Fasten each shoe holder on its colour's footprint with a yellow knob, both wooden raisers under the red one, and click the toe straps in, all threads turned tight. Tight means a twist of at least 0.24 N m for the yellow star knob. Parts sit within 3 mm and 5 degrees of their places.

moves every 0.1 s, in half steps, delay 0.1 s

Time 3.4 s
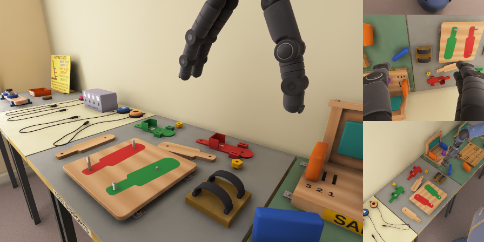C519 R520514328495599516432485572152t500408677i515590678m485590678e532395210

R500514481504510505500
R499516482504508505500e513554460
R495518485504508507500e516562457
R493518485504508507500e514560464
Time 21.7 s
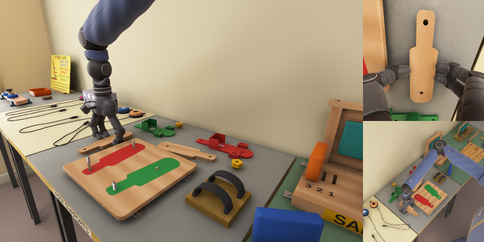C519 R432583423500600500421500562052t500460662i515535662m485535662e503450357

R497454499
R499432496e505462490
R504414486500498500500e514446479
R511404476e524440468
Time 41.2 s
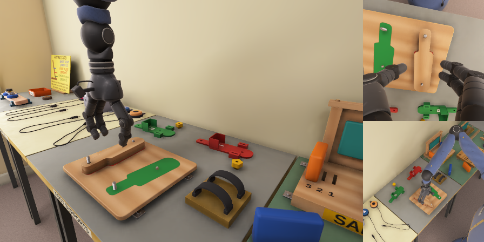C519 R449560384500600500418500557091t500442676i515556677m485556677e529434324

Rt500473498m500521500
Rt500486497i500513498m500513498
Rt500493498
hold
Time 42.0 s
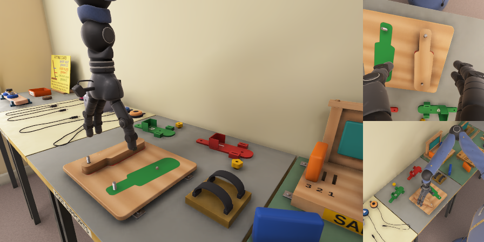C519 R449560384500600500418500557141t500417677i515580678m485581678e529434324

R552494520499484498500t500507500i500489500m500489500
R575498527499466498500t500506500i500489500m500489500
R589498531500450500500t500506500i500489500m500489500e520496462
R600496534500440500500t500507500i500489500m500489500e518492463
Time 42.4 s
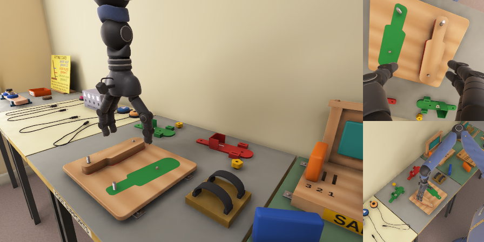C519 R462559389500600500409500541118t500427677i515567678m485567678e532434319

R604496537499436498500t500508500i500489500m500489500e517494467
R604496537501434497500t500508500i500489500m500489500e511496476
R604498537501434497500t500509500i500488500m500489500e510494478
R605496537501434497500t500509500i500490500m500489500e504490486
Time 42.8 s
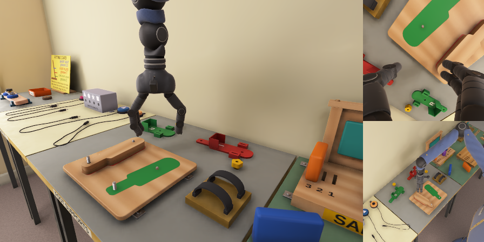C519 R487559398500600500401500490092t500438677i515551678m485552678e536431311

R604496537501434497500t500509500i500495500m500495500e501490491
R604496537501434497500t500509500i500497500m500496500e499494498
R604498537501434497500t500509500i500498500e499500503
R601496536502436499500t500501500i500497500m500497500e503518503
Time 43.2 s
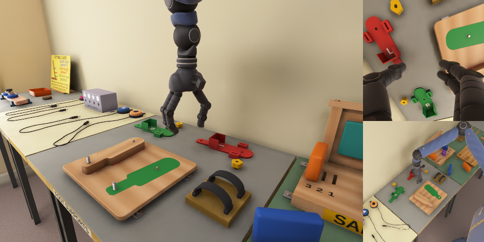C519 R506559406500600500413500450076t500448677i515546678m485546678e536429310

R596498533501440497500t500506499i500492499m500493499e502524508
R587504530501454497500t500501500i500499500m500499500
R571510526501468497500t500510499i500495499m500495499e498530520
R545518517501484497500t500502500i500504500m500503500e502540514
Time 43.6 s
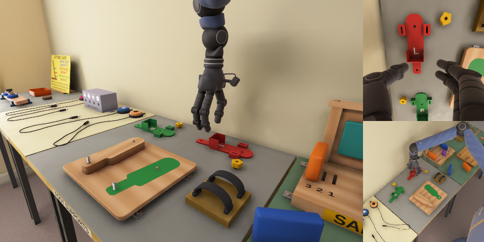C519 R528560414499600500440500420065t500454677i515541678m485541678e536433312

R521526508i500503500e504542511
R507524502
R500516500
hold
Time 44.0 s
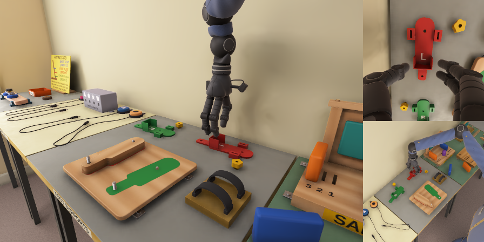C519 R531566415500600500442500419067t500454677i515544678m485544678e537438313

R495500497500500500500
hold
hold
R497502499
R496512499
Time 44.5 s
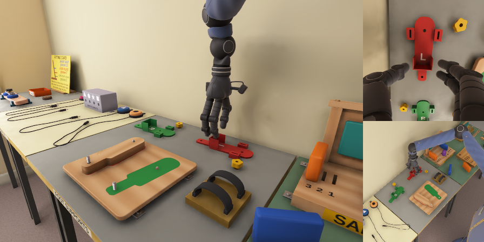C519 R531566415500600500442500419067t500454677i515544678m485544678e537439313

R496526499
R496536499
R497538499
R497530499
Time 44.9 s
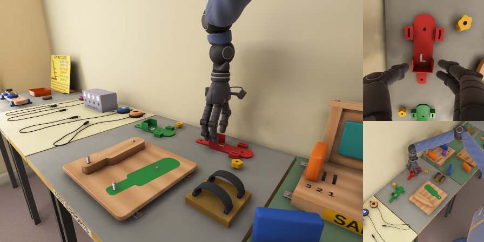C519 R531572415500600500442500419067t500454677i515544678m485544678e537442314

R497520499
R497510499
hold
R497498499
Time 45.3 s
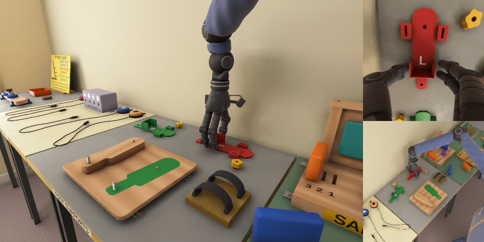C519 R531577415500600500442500419067t500454677i515544678m485544678e537445315

hold
hold
Rt500505500i500495500m500495500
hold
Rt500505500i500495500m500495500
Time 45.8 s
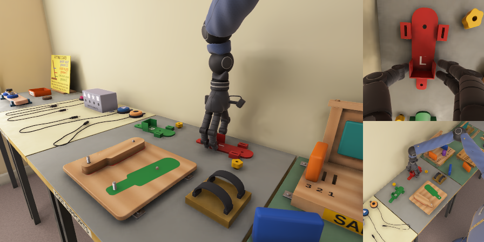C519 R531577415500600500442500419063t500457677i515542678m485542678e537445315

Rt500505500i500495500m500495500
Rt500505500i500495500m500495500
Rt500500499i500495500m500500501
Rt500507498i500496499m500495499
Rt500515497i500491498m500489498
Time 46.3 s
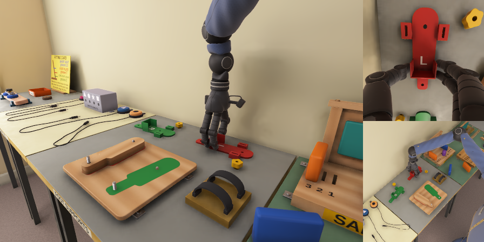C519 R531577415500600500442500419055t500460677i515537678m485538678e537445315

Rt500522495i500486497m500485497
Rt500520495i500486497m500485497
Rt500520494i500484496m500484496
hold
Rt500520495
hold
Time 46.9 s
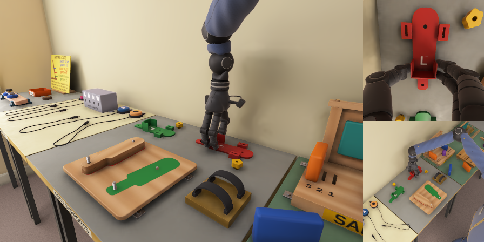C519 R531577415500600500442500419052t500462676i515537678m485537678e537445315

hold
hold
hold
R499494498
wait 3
R496486501
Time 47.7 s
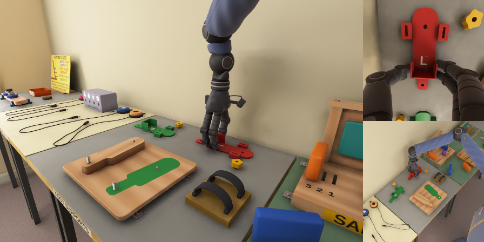C519 R531577415500600500442500419052t500462676i515536678m485537678e537445315

R496472501
R497450499e497478499
R495430497500498500500e497468497
R481410491500488500500e497454490
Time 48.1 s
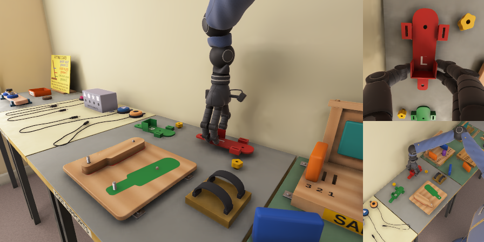C519 R531568415500600501442501418052t500462676i515536678m485537678e537440313

R462404486500476500500
R436418476497460499500
R412444466497448499500
R396470461497442499500
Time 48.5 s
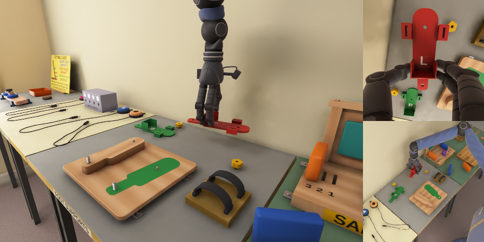C519 R519552410501600501466501406052t500462676i515536678m485537678e537429309

R393488458498440501500e495478497
R391496458498440501500e494484502
R391496458498440501500e492484507
R389496459498440501500e491486511
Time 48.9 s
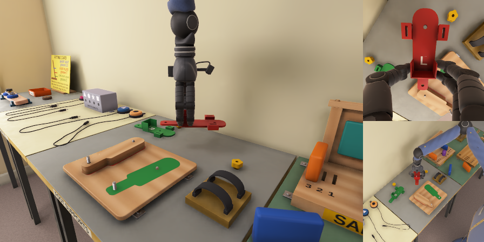C519 R500551402501600501503501400052t500462676i515536678m485537678e536426308

R389496459498440501500e487486519
R389498459498442501500e488490521
R389498459499442503500e484488524
R391498458499442503500e480486529
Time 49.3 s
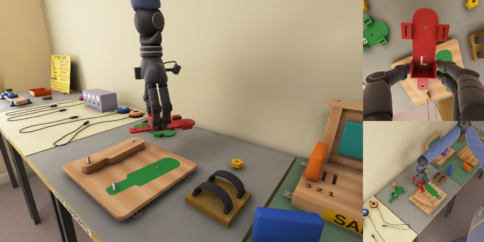C519 R477551393501600501544500410052t500462676i515536678m485537678e533422311

R393496460500444500500
R403498463500450500500
R413502468498460501500
R432506475499474503500
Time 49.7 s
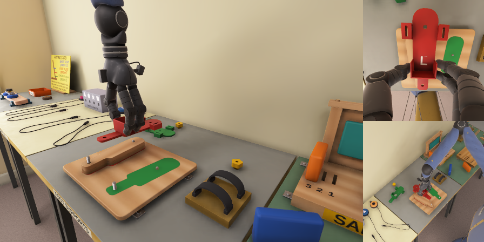C519 R457552385501600501575500434052t500462676i515536678m485537678e528418318

R445510479501486502500
R466514485
R481514491e493508513
R493514498498500501500
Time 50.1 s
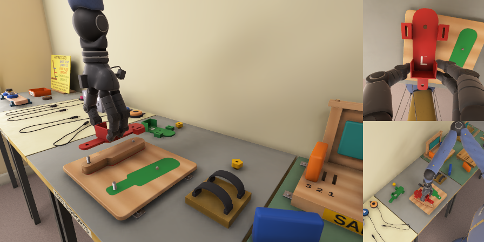C519 R447555381500600501581500441052t500462676i515536678m485537678e524419325

R497514499
R498514501500500500500
R498510501
R497504499
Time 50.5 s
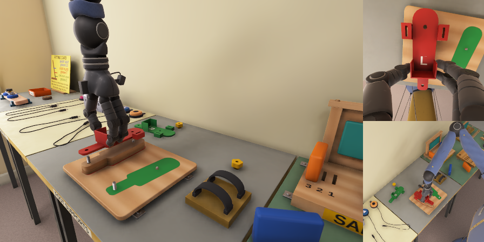C519 R447558381500600500581500442052t500462676i515536678m485537678e524421326

hold
hold
hold
R497498497504500499500
R499500496505500496500
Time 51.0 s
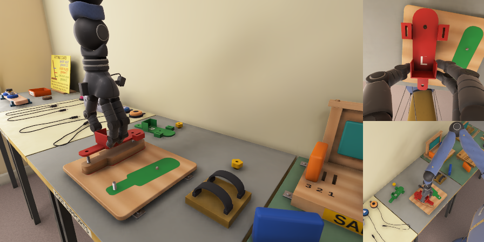C519 R447559381500600501581500442052t500462676i515536678m485537678e524422326

R499502496
R497502499
R497504499
R497506499
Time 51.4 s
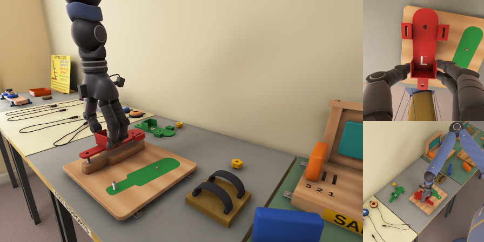C519 R447560381502600503581500442052t500462676i515536678m485537678e524422326

R497510499
R497512499
R497512499
R497510499
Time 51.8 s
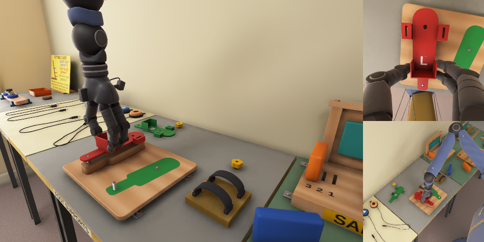C519 R447562381502600502581500442052t500462676i515536678m485537678e524424327

R497508499
R497508499
R497506499
hold
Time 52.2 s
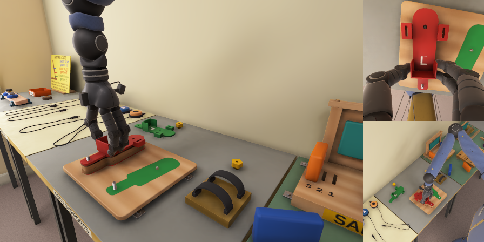C519 R447565381502600503581500442052t500462676i515536678m485537678e524426328

hold
R497498499
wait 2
Rt500510498i500492498m500492499
Rt500501500i500499500m500499500
Rt500499500i500501500m500501500
Rt500498500i500503500m500503500
Rt500497500i500504500m500504500
Rt500494500i500506500m500506500
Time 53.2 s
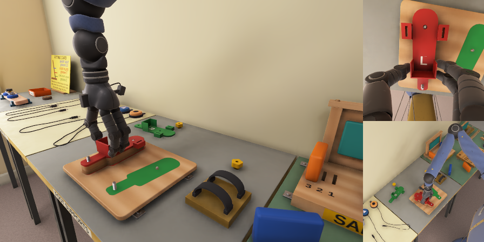C519 R447565381502600503581500442056t500460676i515539678m485539678e524426328

Rm500504500
hold
hold
hold
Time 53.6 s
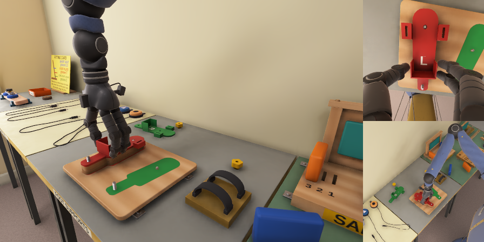C519 R447566381502600503581500442067t500454676i515544678m485544678e524426328

R497492499
R497484499
R499468504
R500452515500502500500e498470488
R507450537500512500500e494468494
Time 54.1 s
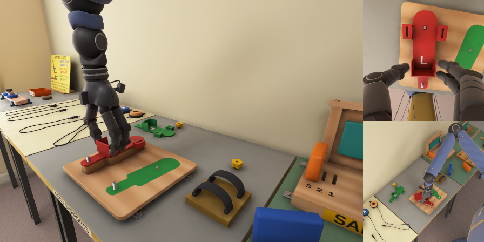C519 R447563381502600503581500442067t500454676i515544678m485544678e525425327

R515460569500530500500
R520476592498548501500
R524488606498562501500
R525496607500568500500e476522543
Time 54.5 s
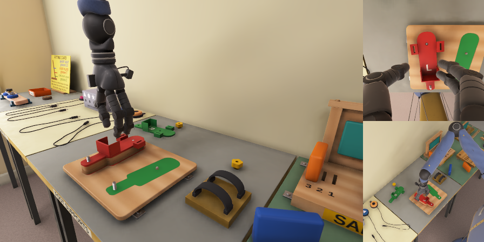C519 R450555394501600502568500427067t500454676i515544678m485544678e522420329

R524498606502568499500e472520544
R524496606502568499500e470526547
R524496606502568499500e470530547
R525498607502568499500e467534550
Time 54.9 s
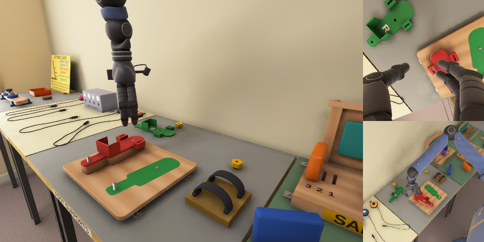C519 R456554419501600500519500402067t500454676i515544678m485544678e514426341

R525498607502568499500e461532552
R524502606502568499500
R525504601504564499500
R521514588504554499500
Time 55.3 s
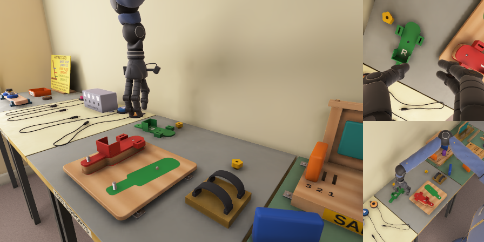C519 R460555439500600499475499403067t500454676i515544678m485544678e507431349

R516526572504540499500
R509534550502524499500
R504538526501510497500
R500532506
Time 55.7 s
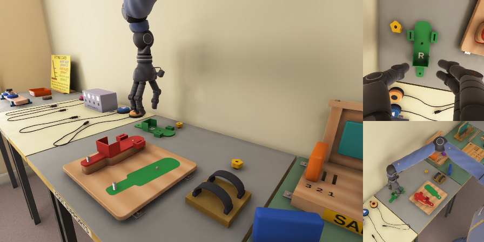C519 R464560455499600499447499415067t500454676i515544678m485544678e499439358

R497524499
R499510498
R497502499
R497498499
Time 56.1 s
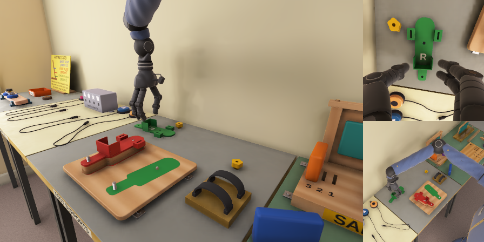C519 R464566456500600500446500416067t500454676i515544678m485544678e498443359

hold
hold
R497504499
R497512499503500501500
R497526499e499520504
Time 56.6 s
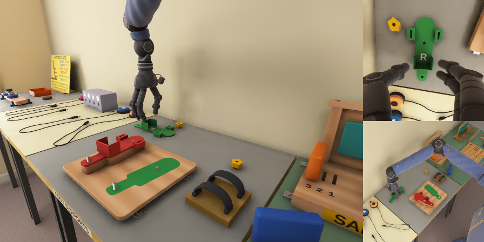C519 R464567457500600500446500416067t500454676i515544678m485544678e499444359

R499536498501500502500e496526508
R496538499e491528511
R497534497
R497520499
